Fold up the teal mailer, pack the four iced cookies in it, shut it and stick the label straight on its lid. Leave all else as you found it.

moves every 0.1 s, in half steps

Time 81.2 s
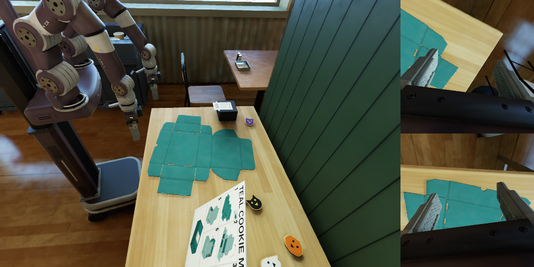C544 R432648411501600500468500595094e405526414 L438647487499600500467499595094e394536496

R497498501 L497498501
E495491
E484471
E473452
E470448
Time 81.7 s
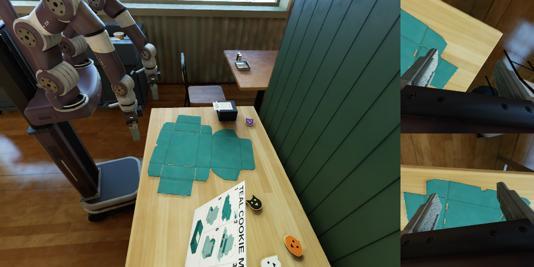C544 R432648411500600500468500595094e405526414 L438647487499600500467499595094e394536496

E478463
hold
hold
hold
hold
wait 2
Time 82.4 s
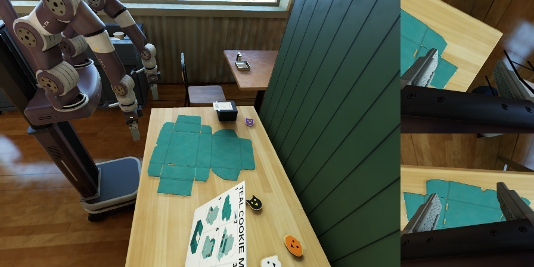C544 R432648411500600500468500595094e405526414 L438647487499600500467499595094e394536496

B501499499
B504495490
B509488475
B514479459
B519472446
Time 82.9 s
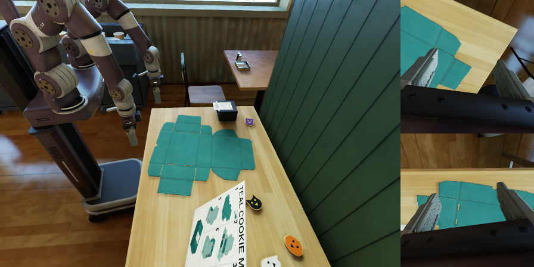C544 R432647402501600500474500597094e407526406 L444647478499600500474500597094e401536489

B523467436
B524464431
B524463430
B522466434
B520471442
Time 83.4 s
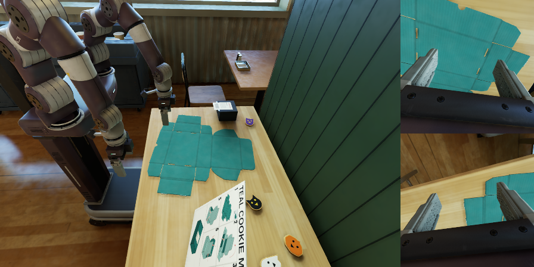C544 R433648362500600500501500600094e409526377 L464647432499600501500499600094e423536458

B516477454
B511485470
B505493486
hold
hold
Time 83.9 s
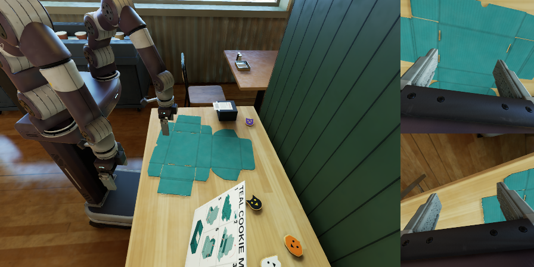C544 R430648351501600500509500600094e407526365 L467647419499600501508499600094e430536445

hold
hold
hold
hold
hold
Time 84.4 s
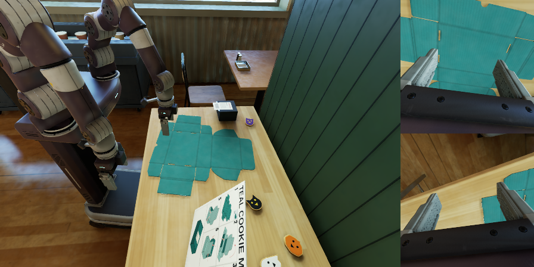C544 R430648351500600500508500600094e407526365 L467647419499600501508499600094e430536445

hold
R535512511500500498460 L528520518500500498460
R571530517499500496460 L560542532499500496460
R595540523499500496460 L581556542499500494460
R603540525499500496460 L585560545498500492460
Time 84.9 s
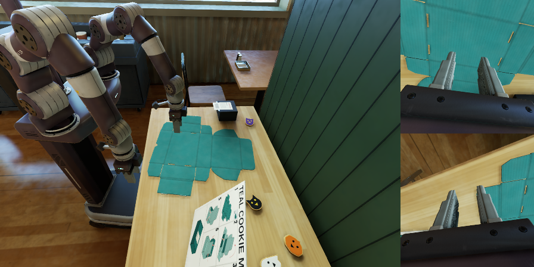C544 R446654355502600500509500600019e417532366 L480656426502600500508500600025e438543447

R604540527499500494467 L586560547498500492461
R602540527500500492500 L584558548500500492500
R602542527 L586558547500500490500
R604542525501500494500 L586560547498500490500
R604542525498500492500 L583562546498500492500
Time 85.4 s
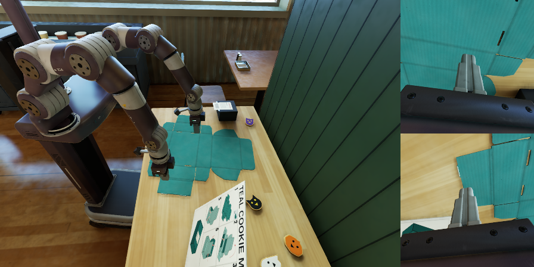C544 R471664361505600500509500600000e434547370 L500671436507600499508500600000e452561453

R604540527498500492500 L574562539500500492500
R604540527500500492500 L547562527
R603542523 L521558512
R599544524499500494500 L505536503
R591546522498500492500
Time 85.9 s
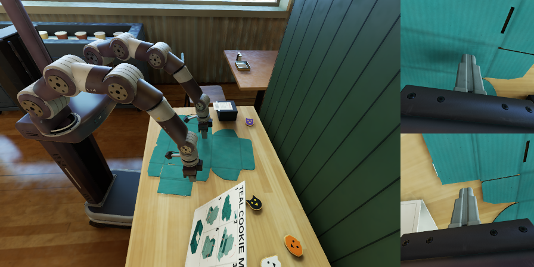C544 R501677368510599499509501600000e448566374 L511686442510599499508500600000e458579456

R558552514 L498498500
R524554507
R505536503
hold
hold
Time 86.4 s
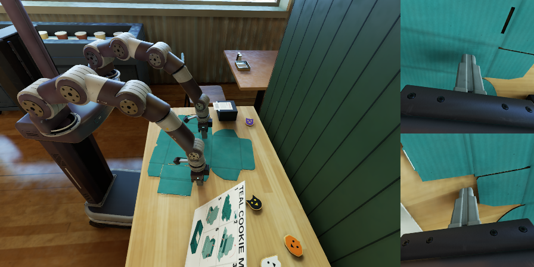C544 R506686369512599499509500600000e451579376 L511686442510599499508500600000e458579456

R498498500
hold
hold
R498496500
L496496501
hold
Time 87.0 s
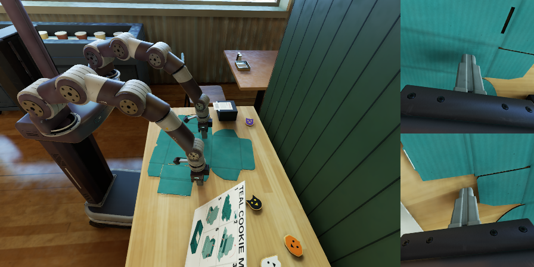C544 R506686369512599499509500600000e451579376 L511686442510599499508500600000e458578456

hold
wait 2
L498500502
R498500500
L498500500
R498500500 L498500500
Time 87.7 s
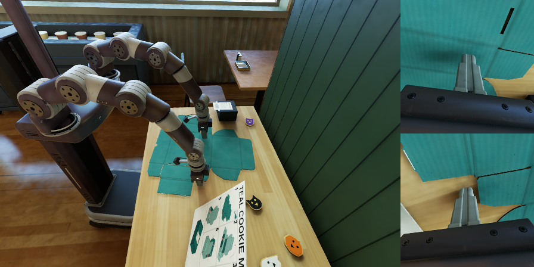C544 R506687369512599499509500600000e451579376 L511686442510599499508500600000e458579456

R498500500 L498502500
R498502502
L498500500
R498500500 L498500500
hold
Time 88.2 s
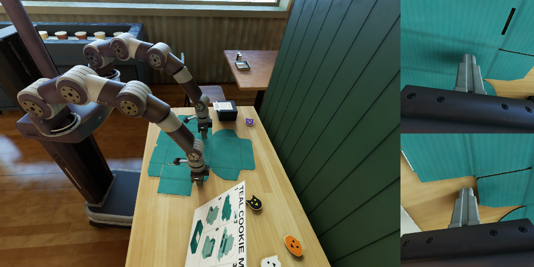C544 R506687369512599499509500600000e451580376 L511686442510599499508500600000e458579456

R498500500 L498500500
L498502500
hold
hold
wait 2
L498500502
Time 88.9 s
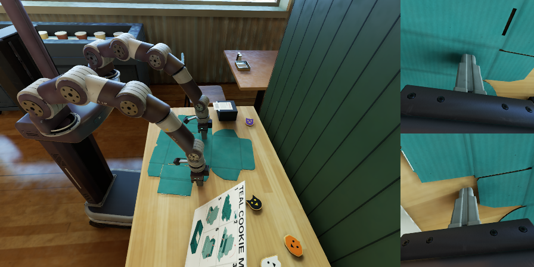C544 R506687369512599499509500600000e451580376 L511687442510599499508500600000e458580456

hold
L500500500
L500500500
L498500500
L498500500
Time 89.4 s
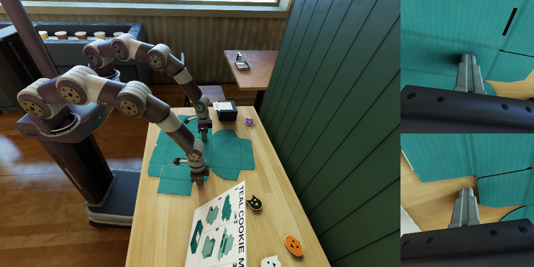C544 R506687369512599499509500600000e451580376 L511688442510599499508500600000e458581456

L498500500
L498502500
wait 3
L500500500
hold
L500502500
hold
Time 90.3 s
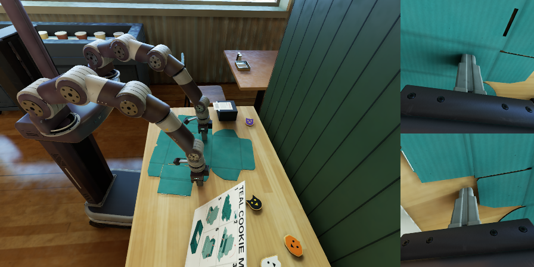C544 R506687369512599499509500600000e451580376 L511688442510599499508500600000e458581456

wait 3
L498500502
hold
L498502500
L498502500
hold
hold
R501500504500498500500 L498506500
R504500507 L498512500
R504502511
R503504512502500500500
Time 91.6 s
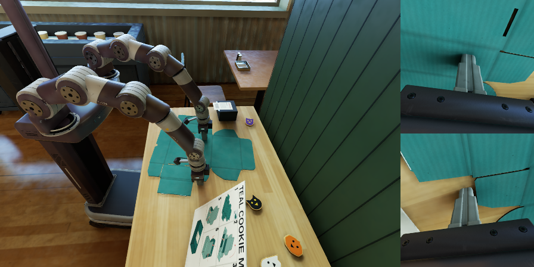C544 R507687370512599499508501600000e452581376 L511688442511599499508500600000e458582456

R501504514
R501502516
R501498516 L498512500
R501490512
R499474515
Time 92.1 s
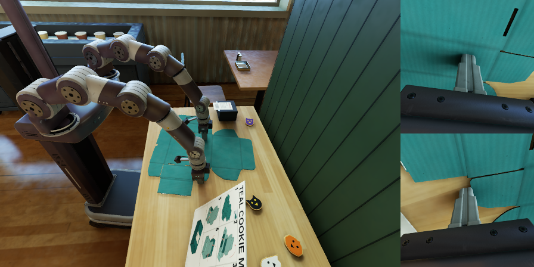C544 R507687372512599499508500600000e452581377 L511688442510599500508499600000e458582456

R499462516
R501458522 L498512498498500498500
R502460526
R500466531
R501472533
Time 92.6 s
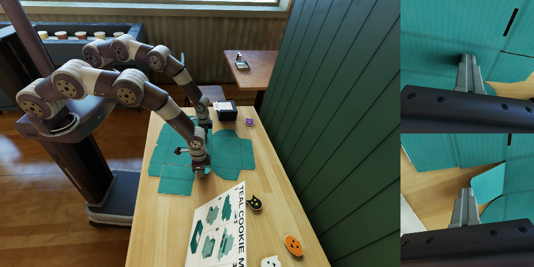C544 R507677375513599498508501600000e450572380 L511688442511599500508499600000e458582456

R502482528
R499494516
R498508490
R496516464 L496512501
R497528458
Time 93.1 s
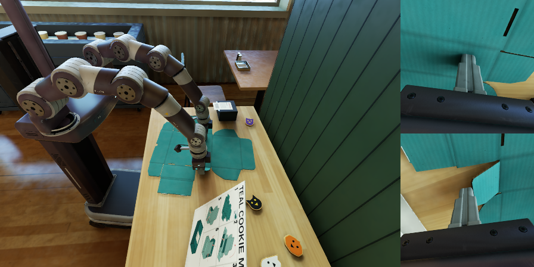C544 R507676375512599499508500600000e450571379 L511688442510599499508500600000e458582456

R495540468500500500500
R497546484
R499544494
R500526500
R498508500
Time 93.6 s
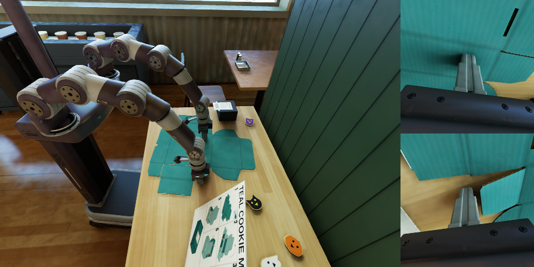C544 R507686371512599499508500600000e452580376 L511688442510599499508500600000e458582456

hold
hold
R504494509
R508490517 L496510501
R506488517
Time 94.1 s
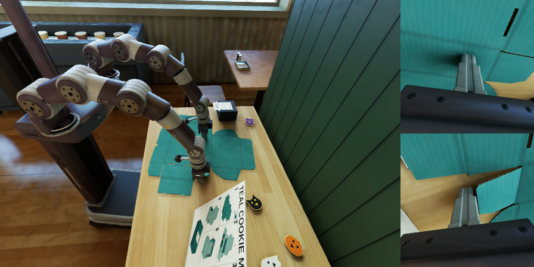C544 R508685372512599499508500600000e452580377 L511688442511599499508500600000e458582456

R502484518
R501458533504500499500
R503436553508500500500
R504442569508500500500
R506460574506500501500
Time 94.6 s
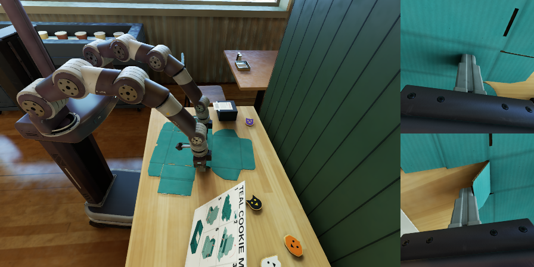C544 R509674383513599503508496600000e450571382 L511688442511599499508500600000e458582456

R506486574506498499500
R505506571506498499500
R503526561506500501500
R503536551506500501500
R502540538506500499500
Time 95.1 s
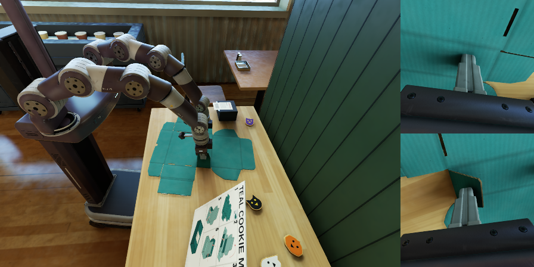C544 R510677400512599508507491599000e451575391 L511688442511599499508500600000e458582456

R502540526506500499500
R499534515
R499526506502498500500
R498514502
R498500498
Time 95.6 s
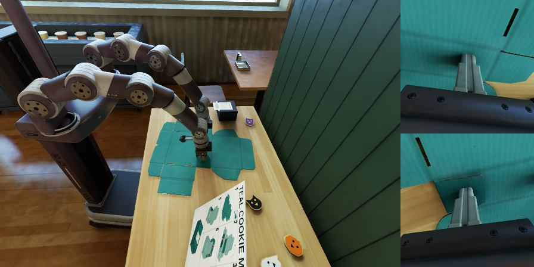C544 R510685404513599511507488599000e452582393 L511688442511599499508500600000e458582456

R498474490498500498500
R498450480496500499500
R498442462494502501500
R495450446494502501500
R494468432494500501500
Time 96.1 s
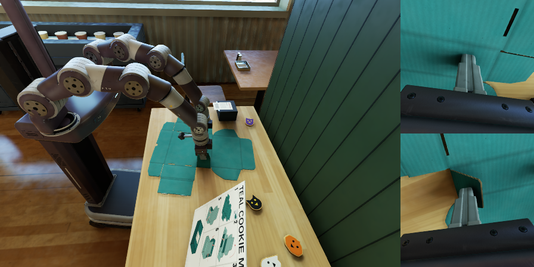C544 R510675396513599507508492599000e451572389 L511688442511599499508500600000e458582456

R486486427493500504500 L494506499
R452504439492500512500 L474490503500500502500
R415512455490502521500 L448474507
R385514467493502524500 L414472510499500504500
R374514474496500521500 L384486514499500506500
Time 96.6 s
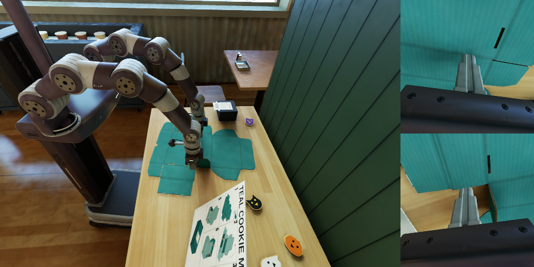C544 R494676382501600501509499600000e448566383 L502685443509600499508500600000e455572456

R370516477500500518500 L371496517502500508500
R372518476499500516500 L371500517502500510500
R373518478499500516500 L371502517500500510500
R377520481501500514500 L375502517500500508500
R399524485501500512500 L397510514501500506500
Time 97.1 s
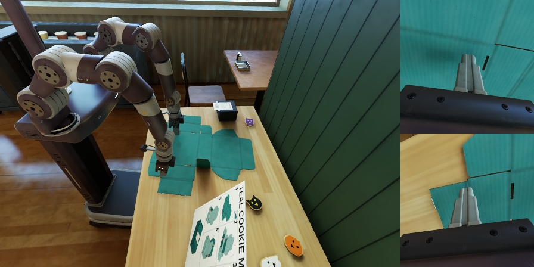C544 R461681376487599501509500600000e442560378 L469685447503600499508501600000e448560454

R428528489500500510500 L424520510501500506500
R462520494 L459522507
R488508501 L484518503
R497506505 L498514502
R499512506 L498514500
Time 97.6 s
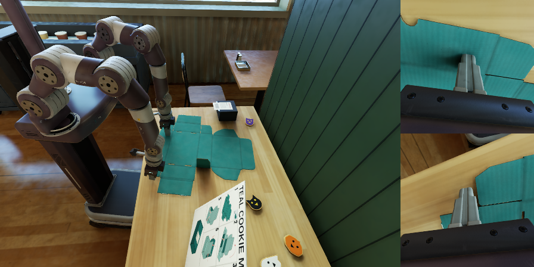C544 R452686374483598501509500600000e442563376 L459688449500600500508500600000e447562453

R500512508
R502508510
R501502514
R501498514
R501492512
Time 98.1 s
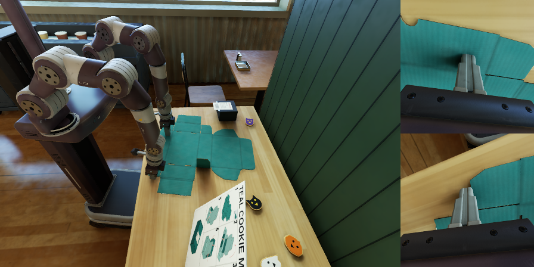C544 R452688376483598501509501600000e443565378 L459688449500600500508500600000e447562453

R501484512
R501472514 L498514500
R501464516
R503460522
R502460526
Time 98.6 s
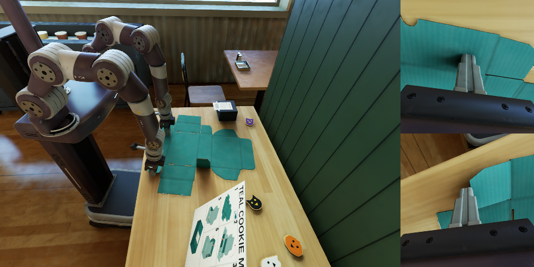C544 R452680378482598500509501600000e441558380 L459688449500600500508500600000e447562453

R502464530
R502470530
R503482524
R501492514
R500504490
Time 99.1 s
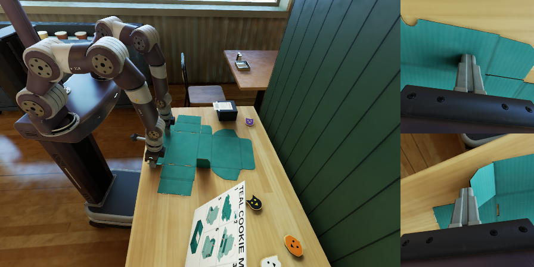C544 R452673383483598501509501600000e439552384 L459688449500600500508500600000e447563453

R497516466
R496530460
R498542470
R499546484
R499544494
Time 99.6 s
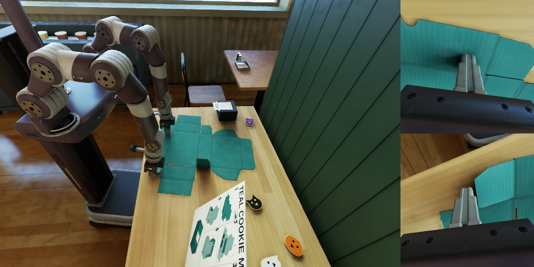C544 R452682376482598502509500600000e442560377 L459688449500600500508500600000e447562453

R500526500
R500508502
hold
hold
R499500504 L498510502
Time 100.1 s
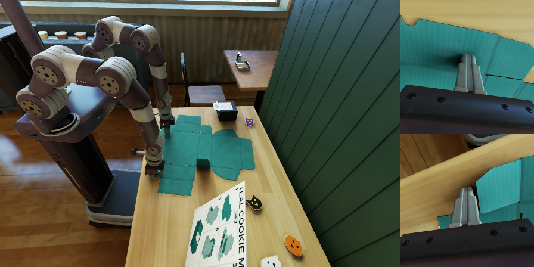C544 R452686375483598501509500600000e443563377 L459688449500600500508500600000e447562453

R498500509 L498506500
R499496513
R499488515
R499474515
R500462518
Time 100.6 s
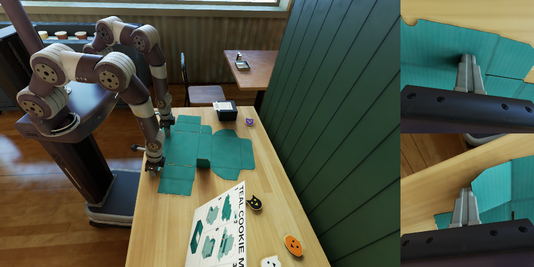C544 R452682379483599501509500600000e442561379 L459688449500600500508500600000e447562453

R500454531
R501452543
R504458558
R505468571
R506490574
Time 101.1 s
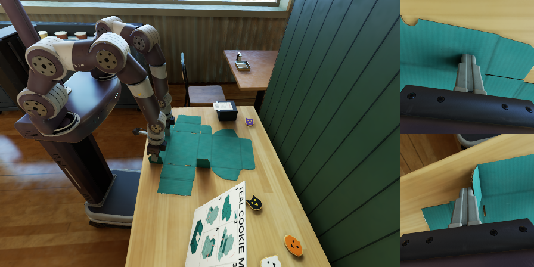C544 R453672393483599501509501600000e438552389 L459688449500600500508500600000e447562453

R505510571
R505526560
R503536551
R502542538
R501542524
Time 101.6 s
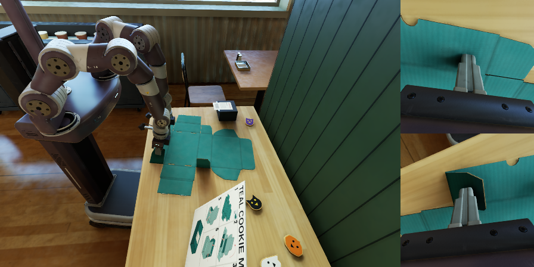C544 R454681407482598501508500600000e440558400 L459688449500600500508500600000e447562453

R501534514
R499526506
R498514502
R498500498
R498474490
